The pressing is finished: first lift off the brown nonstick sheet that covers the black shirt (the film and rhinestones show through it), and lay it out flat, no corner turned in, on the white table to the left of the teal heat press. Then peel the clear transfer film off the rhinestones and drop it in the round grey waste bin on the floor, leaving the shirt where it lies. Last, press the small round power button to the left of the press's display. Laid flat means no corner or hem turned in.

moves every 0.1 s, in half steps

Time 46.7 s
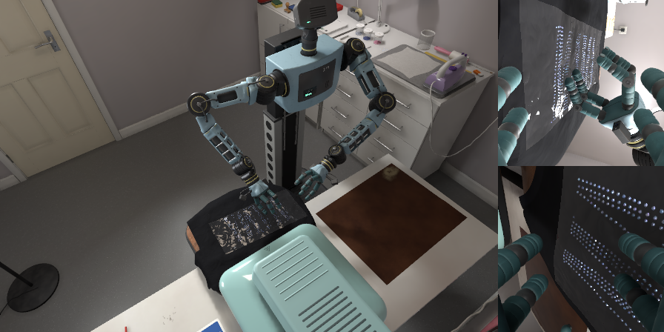C549 R501785442551564443456577547056t519464631i519536631m481536631r481464631e434692506 L534777459427531439476405480090t519553631i519447631m481447631r481553631e628732539

L482546492
L492546498
L496544498
L494542498
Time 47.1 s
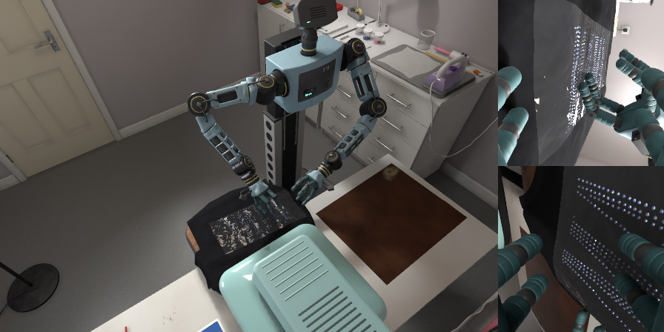C549 R501785442551564443456577547056t519464631i519536631m481536631r481464631e434692506 L532785457427531439476405480090t519553631i519447631m481447631r481553631e621740543

Rm500516499 L490540494
L484536492
L480532490
L478530487
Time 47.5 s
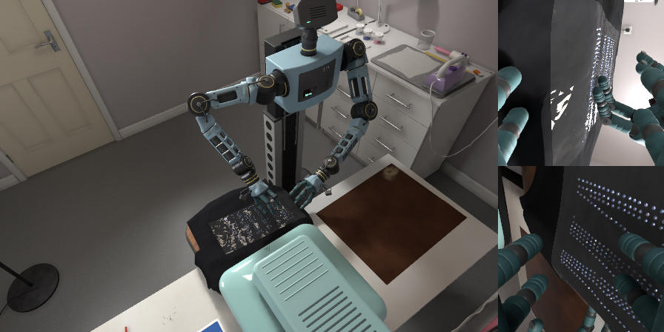C549 R501785442551564443456577547056t519464631i519536631m481536631r481464631e434692506 L530791456427531439476405480090t519553631i519447631m481447631r481553631e612746546

L478526485
L482518490
L490510496
hold
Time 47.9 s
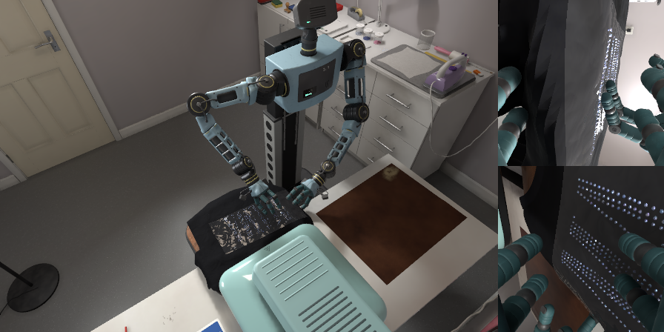C549 R501785442551564443456577547056t519464631i519536631m481536631r481464631e434692506 L527794454427531439476405480090t519553631i519447631m481447631r481553631e605748547

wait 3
Rm500517499
L502500500
hold
hold
L500500500
Le502498494
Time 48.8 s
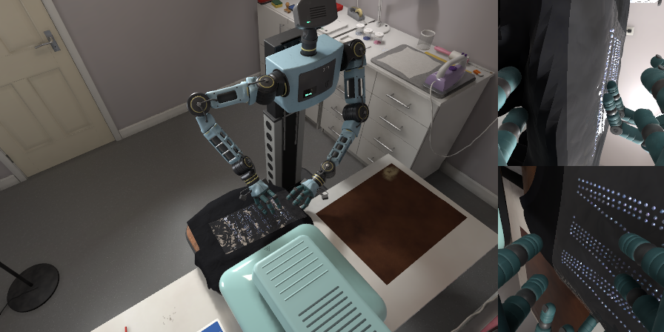C549 R501785442551564443456577547056t519464631i519536631m481536631r481464631e434692506 L527795454427531439476405480090t519553631i519447631m481447631r481553631e605748547

Le506492488
L500500500e510488484
Le510486482
Le510484482
